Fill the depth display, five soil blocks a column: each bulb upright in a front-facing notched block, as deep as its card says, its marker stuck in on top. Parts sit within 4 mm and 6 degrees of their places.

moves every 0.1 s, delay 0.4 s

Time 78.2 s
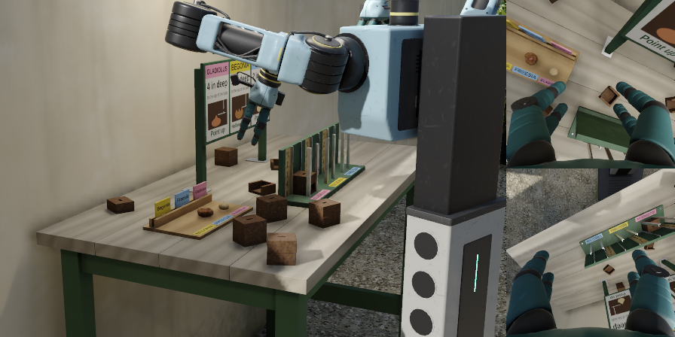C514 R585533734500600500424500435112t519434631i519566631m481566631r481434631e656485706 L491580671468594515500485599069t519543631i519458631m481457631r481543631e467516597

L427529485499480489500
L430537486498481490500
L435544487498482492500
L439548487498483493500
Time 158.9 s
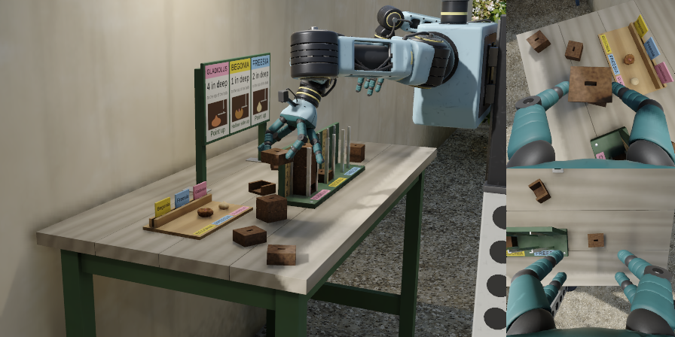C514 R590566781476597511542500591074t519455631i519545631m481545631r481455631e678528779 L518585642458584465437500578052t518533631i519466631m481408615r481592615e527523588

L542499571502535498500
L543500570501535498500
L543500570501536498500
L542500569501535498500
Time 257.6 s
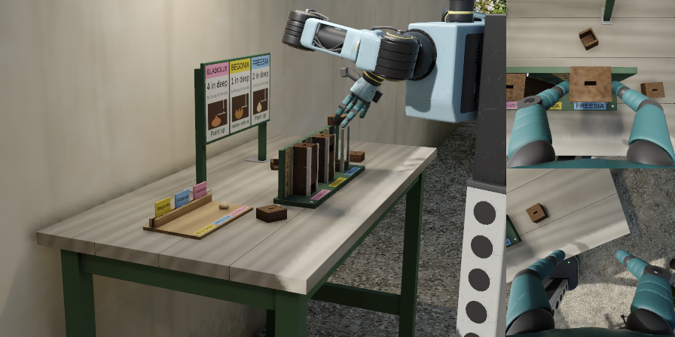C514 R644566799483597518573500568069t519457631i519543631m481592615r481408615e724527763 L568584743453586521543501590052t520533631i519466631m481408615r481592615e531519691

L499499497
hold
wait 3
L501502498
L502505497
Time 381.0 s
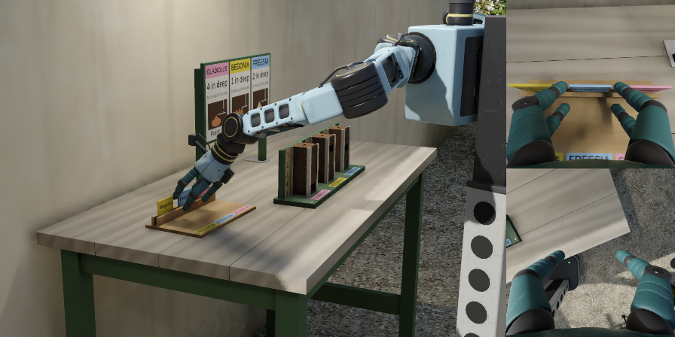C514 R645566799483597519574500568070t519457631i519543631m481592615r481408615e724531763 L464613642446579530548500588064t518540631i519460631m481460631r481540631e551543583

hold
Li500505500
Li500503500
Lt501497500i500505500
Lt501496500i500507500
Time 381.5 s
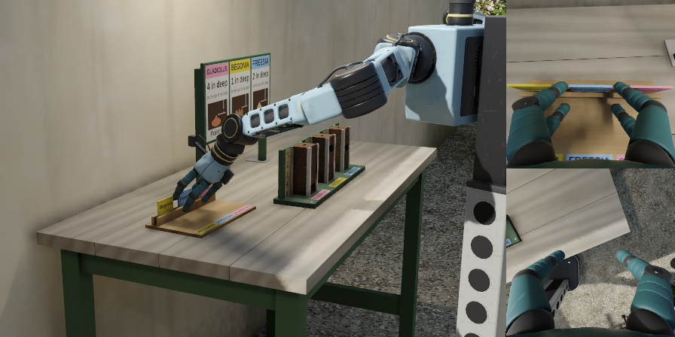C514 R645566799483597519574500568070t519457631i519543631m481592615r481408615e724531763 L464614642446579530548500588059t518537631i519462631m481460631r481540631e551543583

Lt501495499i500508500
Lt500494499i500509500
Lt499493499i500510499
Lt499493499i500511498
hold
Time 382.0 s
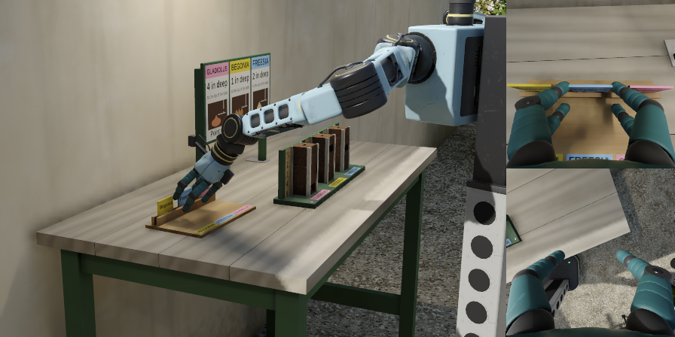C514 R645566799483597519574500568070t519457631i519543631m481592615r481408615e724531763 L464614642446579530548500588055t519535631i519464631m481460631r481540631e551543583

hold
L501494500
L501488500
L501482500e507501497
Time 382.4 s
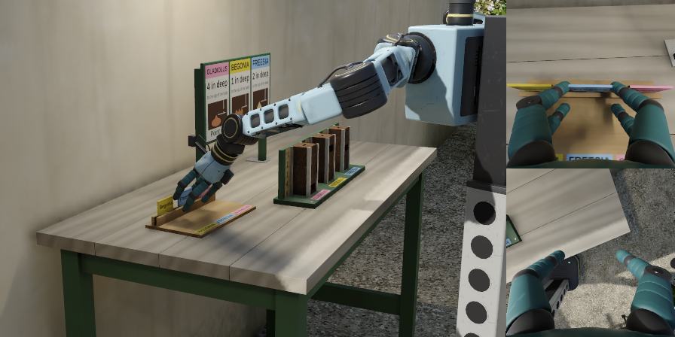C514 R645566799483597519574500568070t519457631i519543631m481592615r481408615e724531763 L464614642446579530548500588054t519534631i519465632m481460631r481540631e551543583

L501477501e507501497
L503470508e505501498
L506462516e502499499
L508449526e497497501
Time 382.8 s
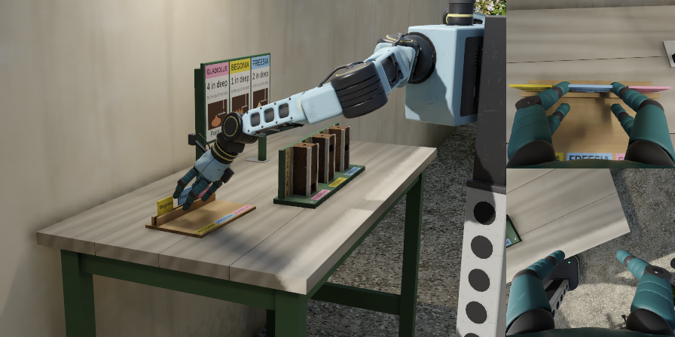C514 R645566799483597519574500567070t519457631i519543631m481592615r481408615e724531763 L464612642446579530548500588054t518534631i519465631m481460631r481540631e552543583

L510438533e492496503
L511430538e485495506
L512427540e478496511
L514427542e472493514
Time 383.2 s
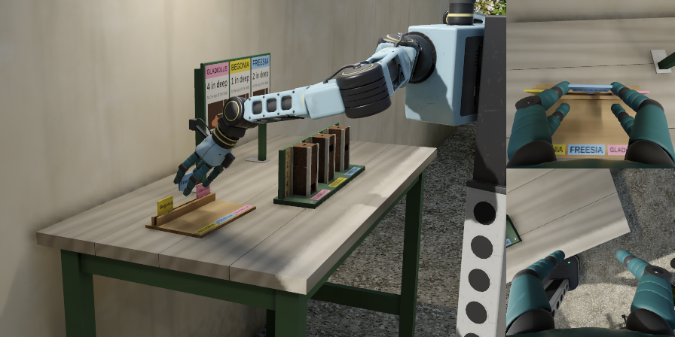C514 R645566799483597519574500567070t519457631i519543631m481592615r481408615e724531763 L465602644446579530548500588054t518534631i519465631m481460631r481540631e553543582

L517429544500499500500e466489519
L525437549e462486524
L535448554
L546464558
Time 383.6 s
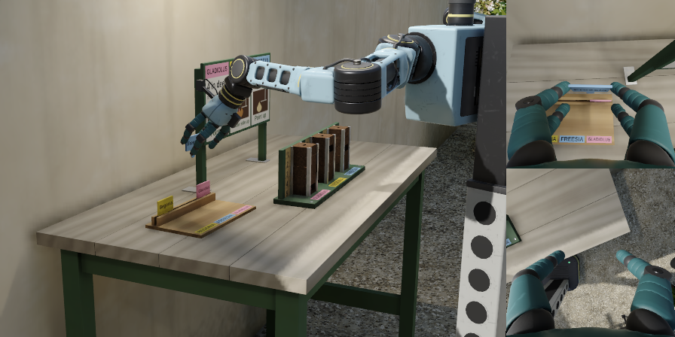C514 R645566799483597519574500567070t519457631i519543631m481592615r481408615e724531763 L469577658446579529548500588054t518534631i519465631m481460631r481540631e547541585

L554479560500500501500
L558491561500499501500
L561497561
L562499560e464470560
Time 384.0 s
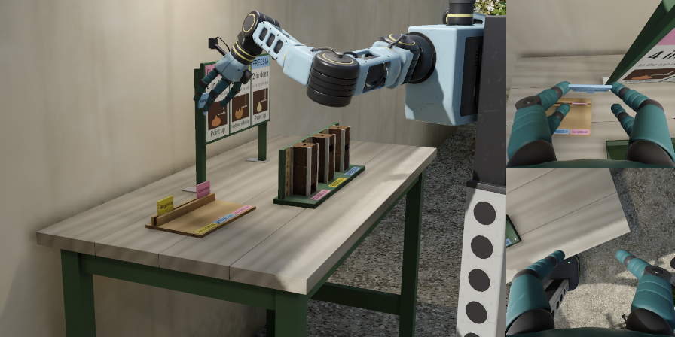C514 R645566799483597519574500567070t519457631i519543631m481592615r481408615e724531763 L476558673445579529547500588054t518534631i519465631m481460631r481540631e538537591

L562500560500500499500e467469570
L561500559e474467580
L562501559500500500500
L564504557500500500500
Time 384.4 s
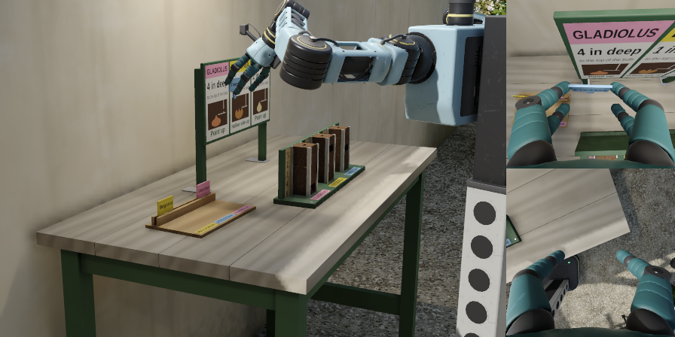C514 R645566799483597519574500567070t519457631i519543631m481592615r481408615e724531763 L498552696444578528545501589054t518534631i519465631m481460631r481540631e522528610

L565509554500500500500
L567518549e512482588
L568526543e523481583
L569534535501500500500e532479577
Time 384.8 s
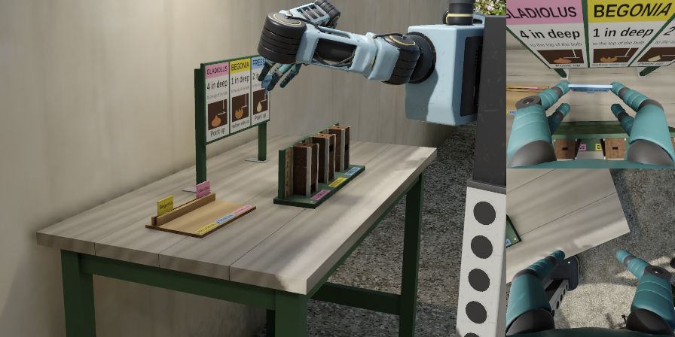C514 R645566799483597519574500567070t519457631i519543631m481592615r481408615e724531763 L516552714444578527545502589054t518534631i519465631m481460631r481540631e515519631

L567539527e537487571
L560540521e537499562
L551536516500500499500
L537527512
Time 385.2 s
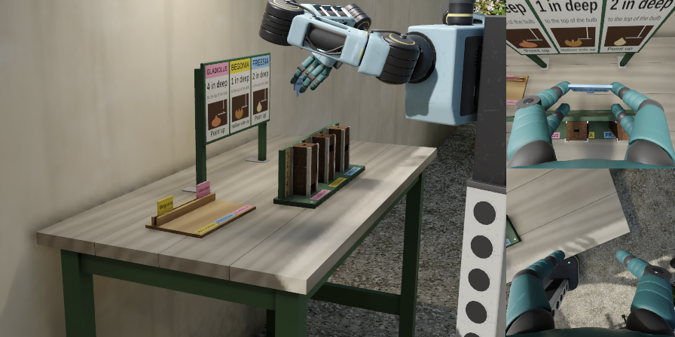C514 R645566799483597519574500567070t519457631i519543631m481592615r481408615e724531763 L542559734443578526544503590054t518534631i519465631m481460631r481540631e521510669

L525519507
L513513503
L505511500
L501509499
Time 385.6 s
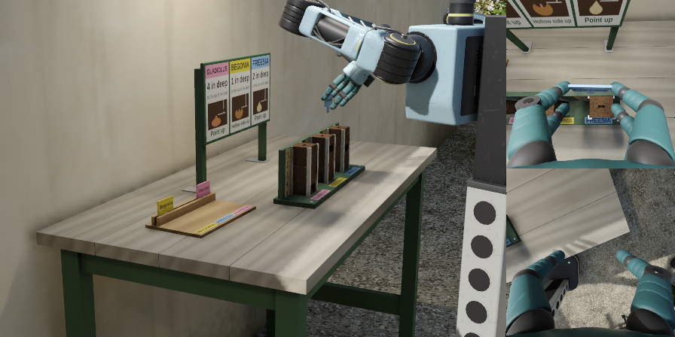C514 R645566799483597519574500567070t519457631i519543631m481592615r481408615e724531763 L563572742442578525543503590054t518534631i519465631m481460631r481540631e533511689

L500506499
L500504499
hold
hold
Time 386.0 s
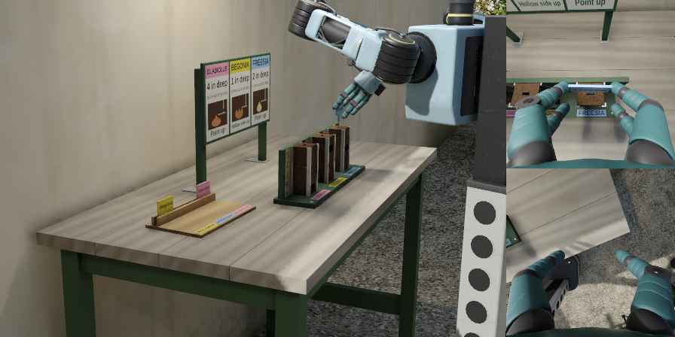C514 R645566799483597519574500568070t519457631i519543631m481592615r481408615e724531763 L568577743443578525543503590054t518534631i519465631m481460631r481540631e536513692

hold
hold
hold
L499500497
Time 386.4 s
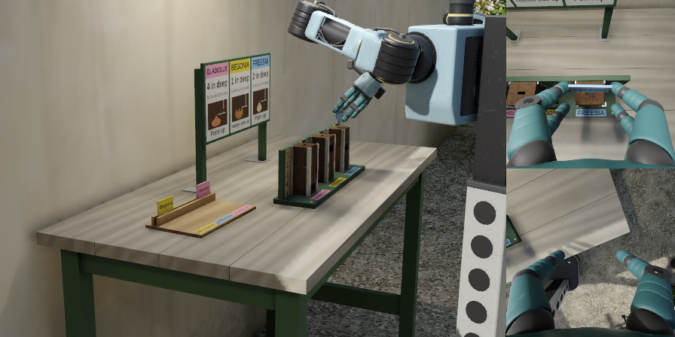C514 R645566799483597519574500567070t519457631i519543631m481592615r481408615e724531763 L568579743443578526544502590054t518534631i519465631m481460631r481540631e536513692

hold
L499500497
hold
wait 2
L499500499501499500500
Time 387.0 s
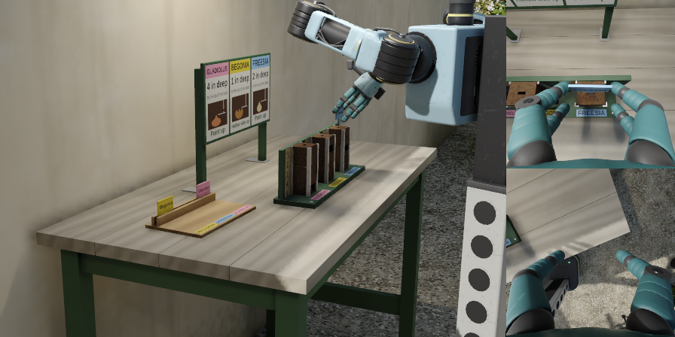C514 R645566799483597519574500568070t519457631i519543631m481592615r481408615e724531763 L567579743443578526544502590054t518534631i519465631m481460631r481540631e535514692

L499501499502498499500
L499502499502497499500
L500504499
L500505499
L500506499
L500505498
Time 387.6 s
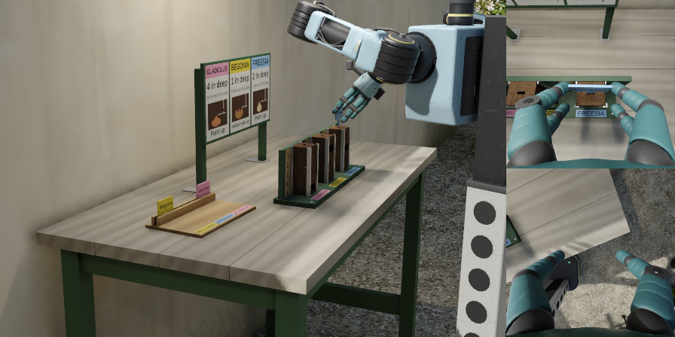C514 R645566799483597519574500567070t519457631i519543631m481592615r481408615e724531763 L567579743443578526542501591054t518534631i519465631m481460631r481540631e535514692

L500504498
L500503498
hold
hold
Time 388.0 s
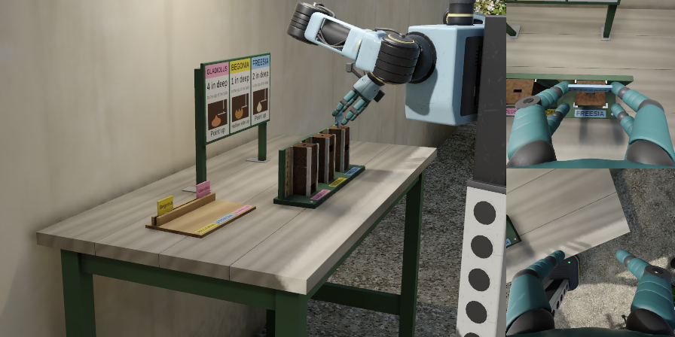C514 R645566799483597519574500568070t519457631i519543631m481592615r481408615e724531763 L567581743443578525541500591054t518534631i519465631m481460631r481540631e535515693

hold
L500502499
L500504499
L500507499
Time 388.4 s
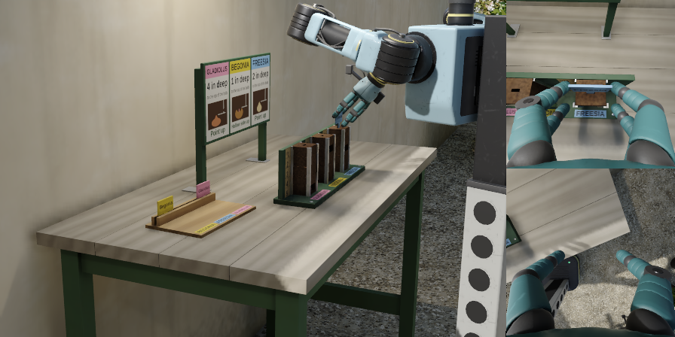C514 R645566799483597519574500568070t519457631i519543631m481592615r481408615e724531763 L567582743443578525541500591054t518534631i519465631m481460631r481540631e535515693

L500507499
L500507499
L500505499
hold
hold
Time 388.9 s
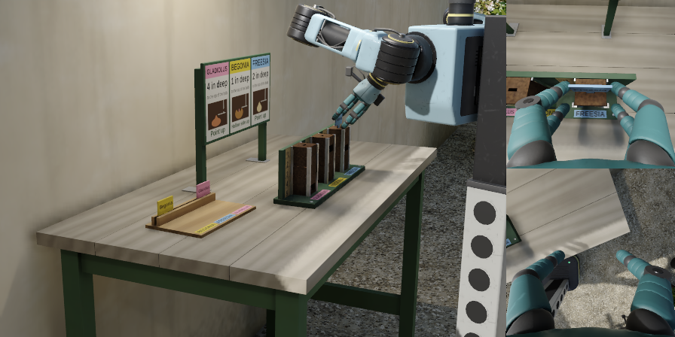C514 R645566799483597519574500567070t519457631i519543631m481592615r481408615e724531763 L567584743443578525541500591054t518534631i519465631m481460631r481540631e535516693

L500500498
hold
hold
Lt500513500i500489500
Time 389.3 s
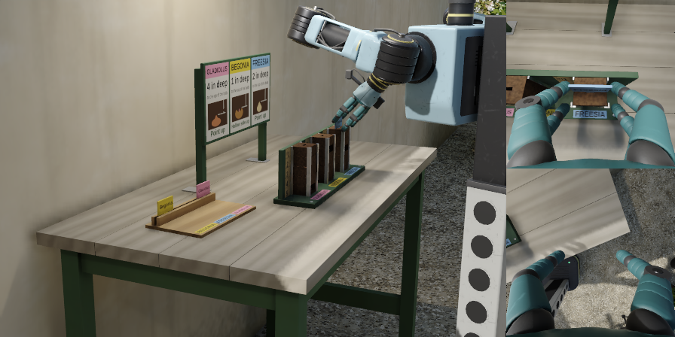C514 R645566799483597519574500568070t519457631i519543631m481592615r481408615e724531763 L567585743443578525541500591054t518534631i519465631m481460631r481540631e536517694

Lt500521498i500485499
Lt500525497i500485499
Lt500507499i500493499
Lt500493501i500502500
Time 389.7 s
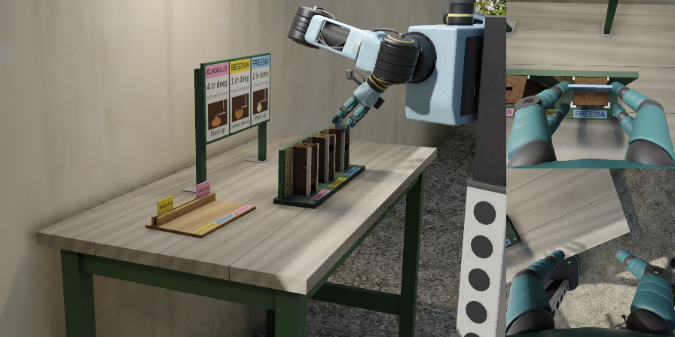C514 R645566799483597519574500567070t519457631i519543631m481592615r481408615e724531763 L567586743443578525541500591054t518534631i519465631m481460631r481540631e536517694

Lt500487502i500505501
Li500505501
hold
Lt500498500i500502500
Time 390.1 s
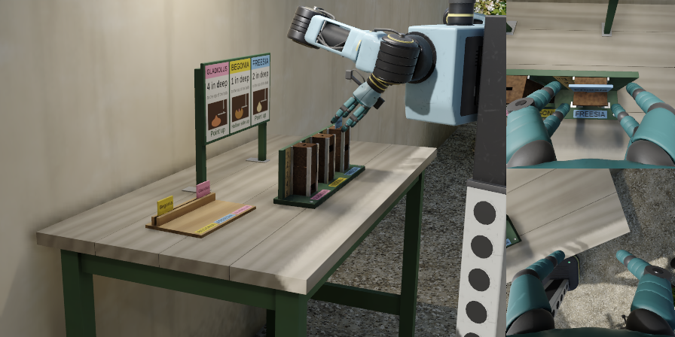C514 R645566799483597519574500568070t519457631i519543631m481592615r481408615e724531763 L567586743443578525541500591085t518552630i519452630m481460631r481540631e536517694

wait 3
L500494499t500497500i500503500m500503500r500497500
L499486498500501500500t500494500i500509500m500509499r500491499
L498475492t500498500i500503500m500503500r500497500
L496466484500502500500m500497500r500503500
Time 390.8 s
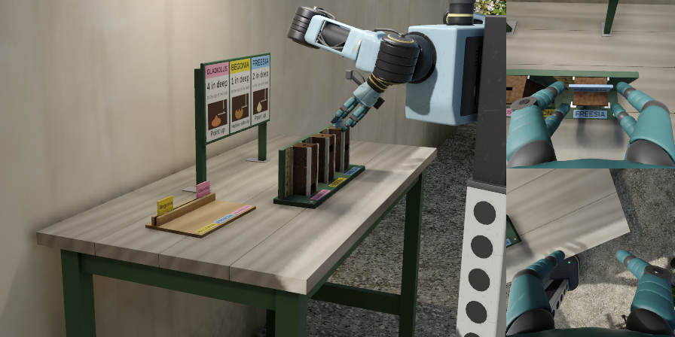C514 R645566799483597519574500568070t519457631i519543631m481592615r481408615e724531763 L567586743443578525541500591070t518543631i519457631m481460631r481540631e536517694

L487460470499504500500i500498500
L474459461499506500500r500504500
L454470468499509499500
L437484485499511499500i500499500
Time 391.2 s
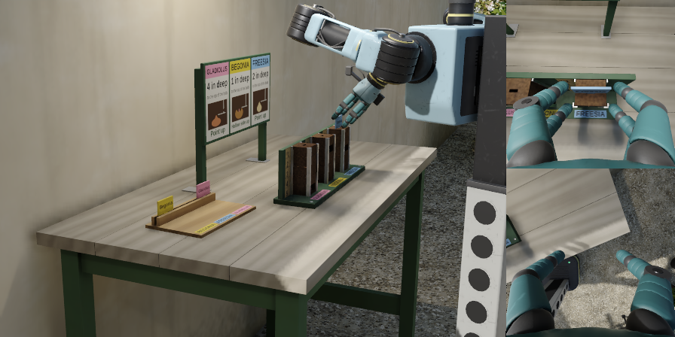C514 R645566799482597519574500568070t519457631i519543631m481592615r481408615e724531763 L567582743443578526542500591061t518539631i519462631m481465631r481535631e535515692

L429500507499511500500
L431509522500510500500
L443515531500508501500e490514480
L457517533
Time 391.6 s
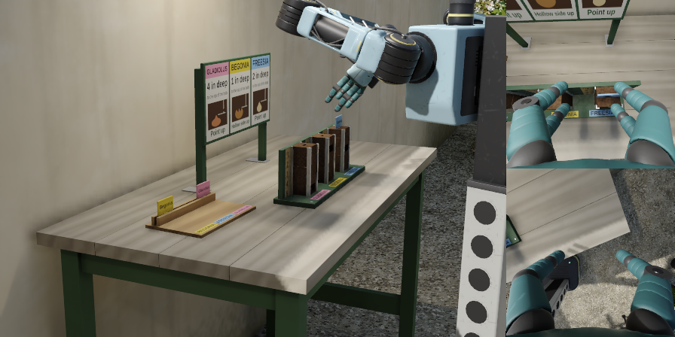C514 R645566799482597519574501568070t519457631i519543631m481592615r481408615e724531763 L556568732447579530550500587064t518540631i519461631m481460631r481540631e522509670

L472514527501503501500
L483509519501502500500
L491505509
hold
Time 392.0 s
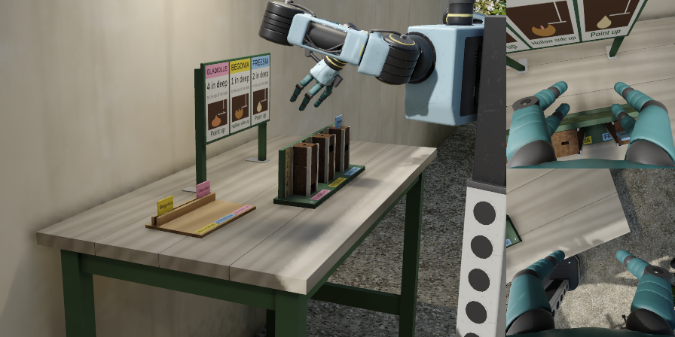C514 R645566799482597519574500568070t519457631i519543631m481592615r481408615e724531763 L536570738451580535559501581064t518540631i519460631m481460631r481540631e517514660

hold
hold
hold
hold
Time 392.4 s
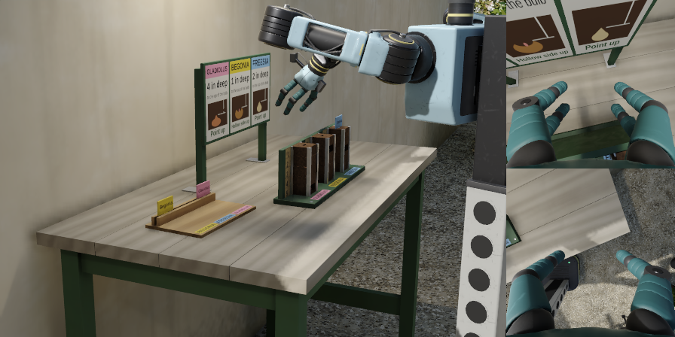C514 R645566799483597519574500568070t519457631i519543631m481592615r481408615e725531763 L528574746452580536561501579064t518540631i519460631m481460631r481540631e516516661

L501500499
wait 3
L500499499 B500500501
B497503509
B491509523
B485515540
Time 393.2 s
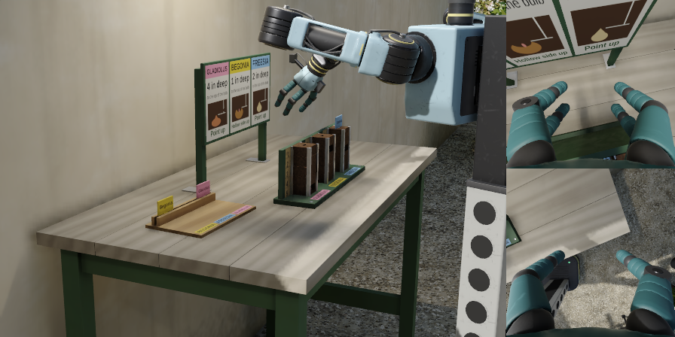C514 R645566799483597519574500568070t519457631i519543631m481592615r481408615e725531763 L528575747452579537561501579064t518540631i519460631m481460631r481540631e516516662

B480519555
R499497495501500500500 B476522565
R500499498 B474524570
B474525570
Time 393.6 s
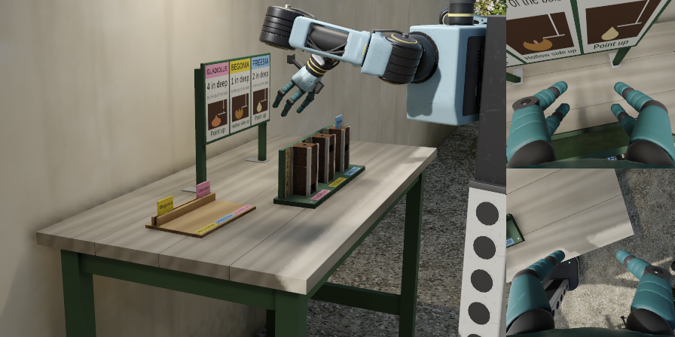C514 R637567796481597517570501572070t519457631i519543631m481592615r481408615e719531764 L524575736449580533556501583064t518540631i519460631m481460631r481540631e517516649

B476523566
B479520557
B484515544
B490510527
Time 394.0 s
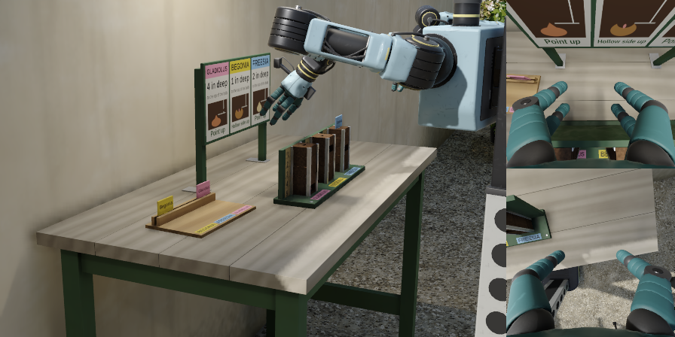C514 R616566780479597514556500583070t519457631i519543631m481592615r481408615e705531764 L514574703445579525541500591064t518540631i519460631m481460631r481540631e521516622

hold
L501500503
hold
hold
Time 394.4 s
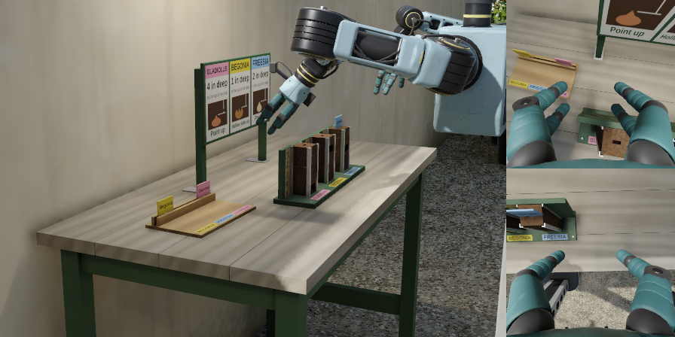C514 R600566765477597511543500590070t519457631i519543631m481592615r481408615e688531762 L511574673441579517527500596064t518540631i519460631m481460631r481540631e531516592

hold
hold
hold
hold
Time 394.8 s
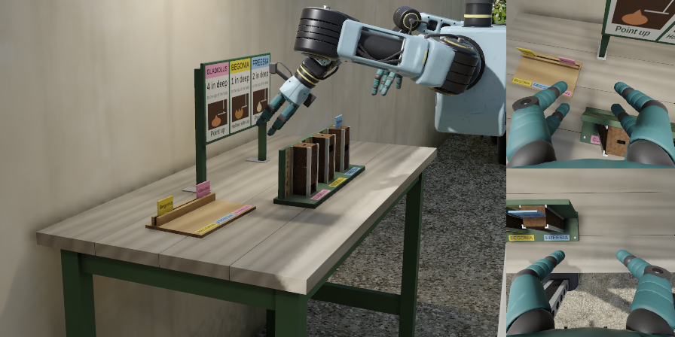C514 R599566765477597511543500590070t519457631i519543631m481592615r481408615e687531762 L511575673441579516527501596064t518540631i519460631m481460631r481540631e533516589

L496503498500501500500
L491508495500502500500
L480516491500503500500
L470524488500505500500
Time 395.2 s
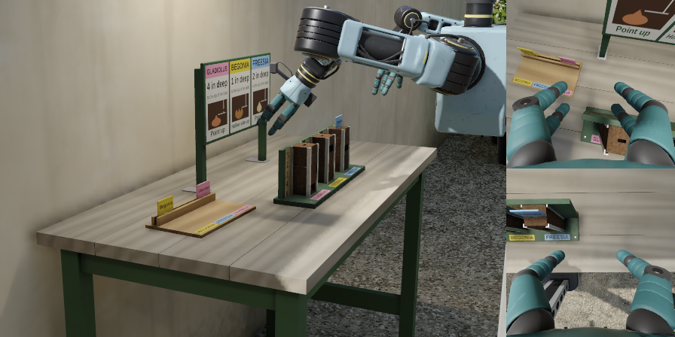C514 R600566765477597511543500590070t519457631i519543631m481592615r481408615e687531762 L511574672441579516527500596064t518540631i519460631m481460631r481540631e533516589

L457533484501507500500
L449541482501509500500
L444545479501510501500
L444545479501510501500
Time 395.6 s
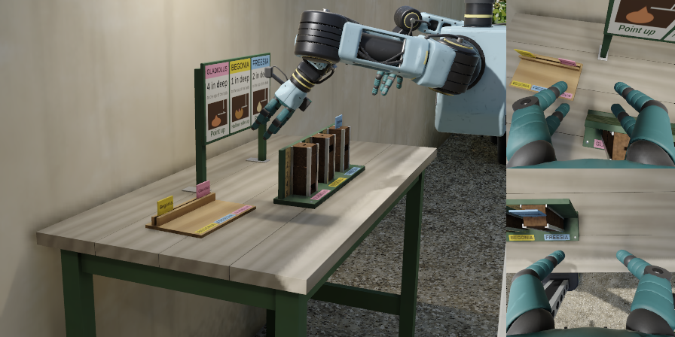C514 R600566765477597511543500590070t519457631i519543631m481592615r481408615e687531762 L505579670442580517530501595064t518540631i519460631m481460631r481540631e533519586

L449540480501509501500
L457534483501508501500e500515497
L469524487501506502500e499508502
L480516491501504502500e499506502
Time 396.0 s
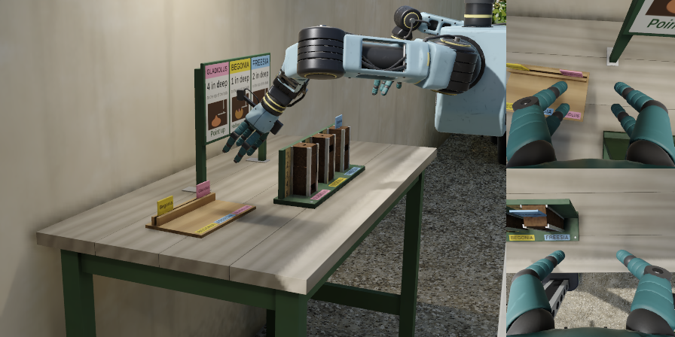C514 R599566765477597511543500590070t519457631i519543631m481592615r481408615e687531762 L489592665444580523539500592064t518540631i519460631m481460631r481540631e533525581

L490512495
L496510498
L499508499500500500500
L501506499
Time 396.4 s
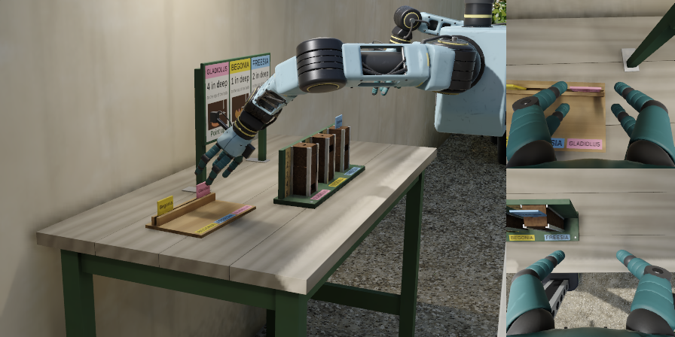C514 R599566765477597511543500590070t519457631i519543631m481592615r481408615e687531762 L475604660446579528547500588064t518540631i519460631m481460631r481540631e533531579

L501504499
hold
hold
hold
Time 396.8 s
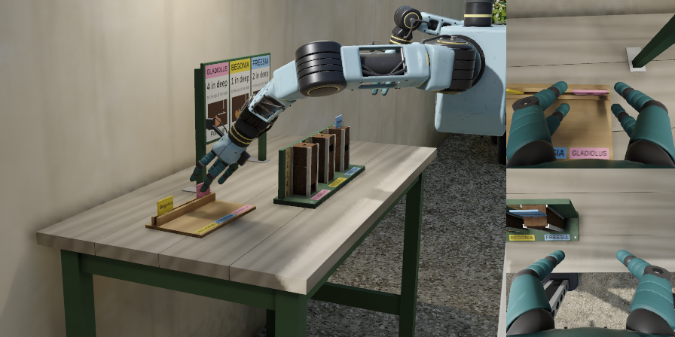C514 R599566765477597511543500590070t519457631i519543631m481592615r481408615e687531762 L473607660446579529548500588064t518540631i519460631m481460631r481540631e532533580

L502503499
L502506498
L502509498
L502509499
L501509499
L501508499
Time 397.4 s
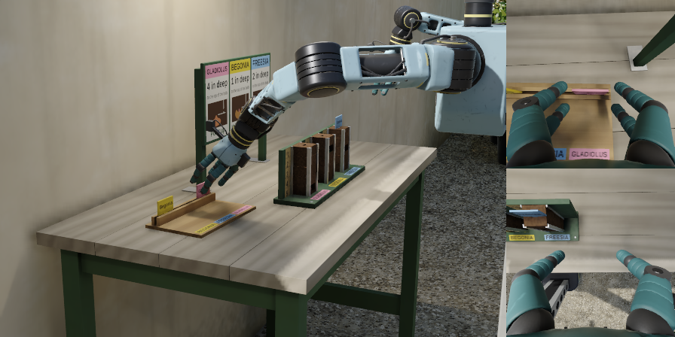C514 R599566765477597511543500590070t519457631i519543631m481592615r481408615e687531762 L473608660446579529548500588064t518540631i519460631m481460631r481540631e532533580

L500506499
L501504499
hold
hold
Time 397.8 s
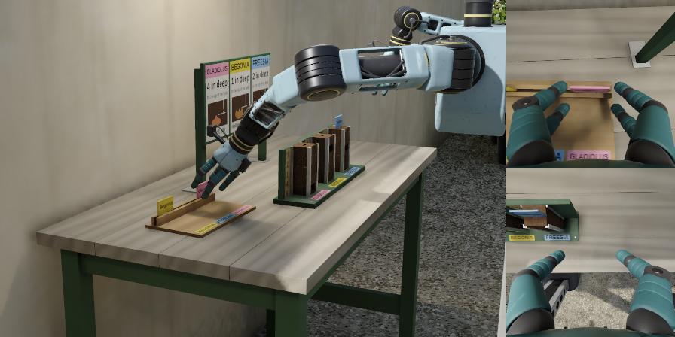C514 R599566765477597511543500590070t519457631i519543631m481592615r481408615e687531762 L474612660446579529548500588064t518540631i519460631m481460631r481540631e532535581

L501500499
hold
hold
Lt500494500i500506500
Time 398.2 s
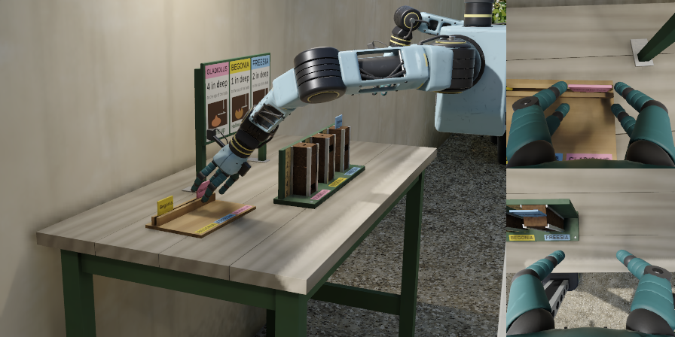C514 R599566765477597511543500590070t519457631i519543631m481592615r481408615e687531762 L473613660446579529548500588064t518540631i519460631m481460631r481540631e532536581

hold
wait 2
Lt501497500i500504499
Lt501495500i500506499
Lt501494500i500508499
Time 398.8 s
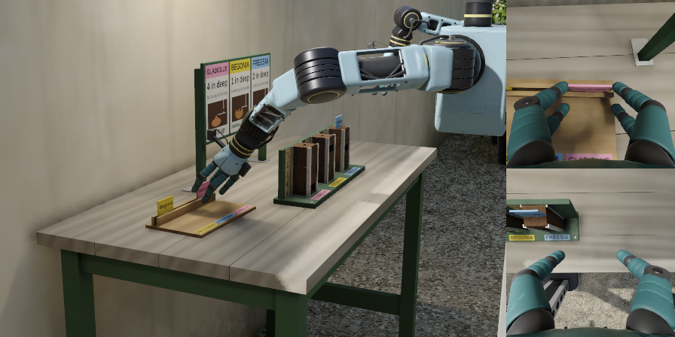C514 R599566765477597511543500590070t519457631i519543631m481592615r481408615e687531762 L474614660446579529548500588057t518536631i519463631m481460631r481540631e532536581

Lt500493500i500509499
Li500510499
Lt499493500i500512499
hold
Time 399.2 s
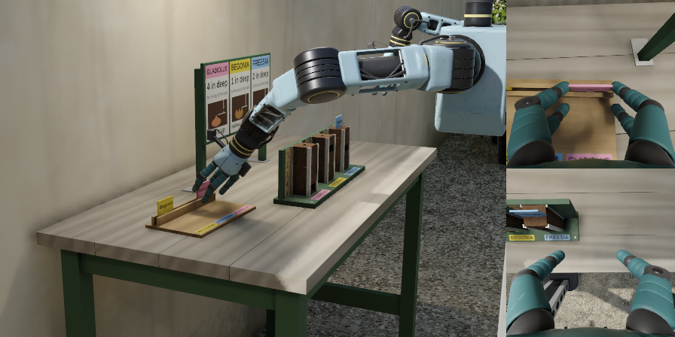C514 R599566765477597511543500590070t519457631i519543631m481592615r481408615e687531762 L474614660446579529548500588055t519535631i519464631m481460631r481540631e532536581

hold
L501494499
L501489499
L501483499
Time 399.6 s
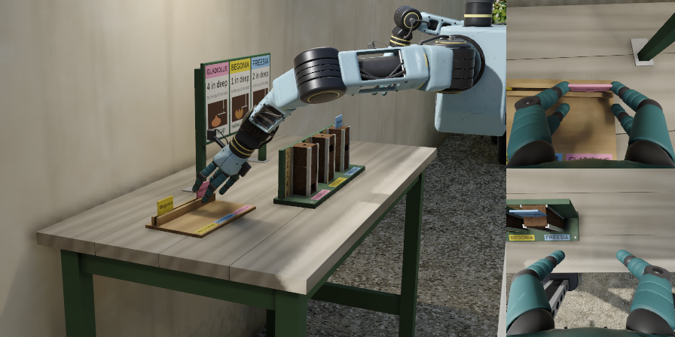C514 R599566765477597511543500590070t519457631i519543631m481592615r481408615e687531762 L474614660446579529548500588054t519534632i519465631m481460631r481540631e532536581

L502480500
L512476503
L525473507
L540467512501500500500
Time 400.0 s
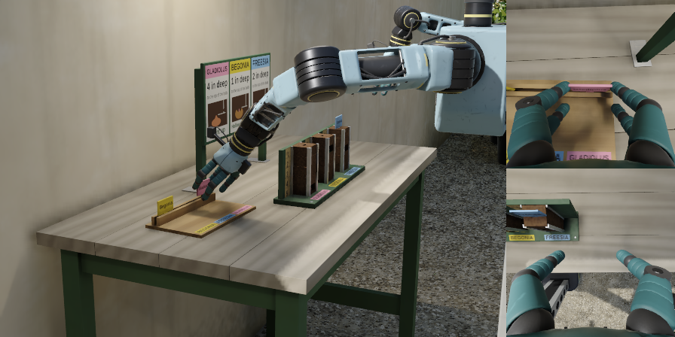C514 R599566765477597511543500590070t519457631i519543631m481592615r481408615e687531762 L474611660446579529548500588054t518534632i519465631m481460631r481540631e532535581

L552462516501499500500e502483496
L560457518e502478499
L564454519501499500500
L565454520501499500500
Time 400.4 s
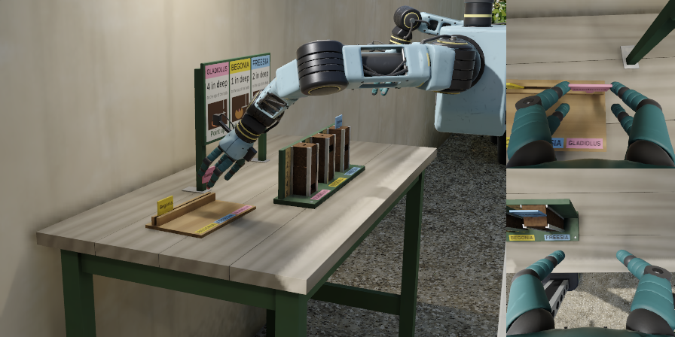C514 R599566765477597511543500590070t519457631i519543631m481592615r481408615e687531762 L479603661446579529548500588054t518534632i519465631m481460631r481540631e533532578

L566455520
L568462521500498500500
L570470521
L566483520
